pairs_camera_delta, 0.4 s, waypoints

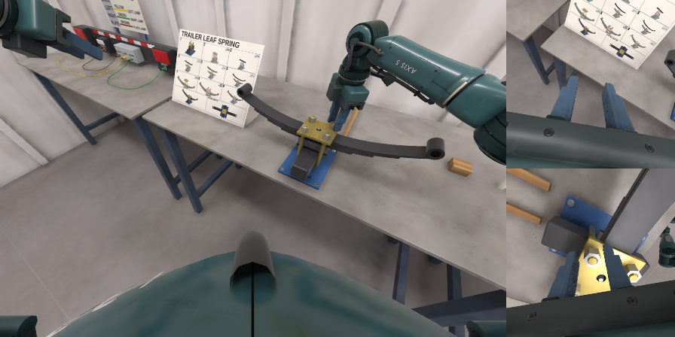R 237 -133 565, -1 67 75, 10 74 -66, 32. L -335 -234 390, 14 -11 98, 98 14 -12, 32. Base. Head 0 48. Camera 485, 0 -67 -74

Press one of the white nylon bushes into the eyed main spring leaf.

R: position x=+1 y=-7 z=-9 rotation rx=+0.2 ry=+0.1 rz=+0.1 | L: position x=+0 y=+0 z=+0 | base forward=+0 left=+0 turn_left=+0.0 | head pan=+0.0 tilt=-0.1
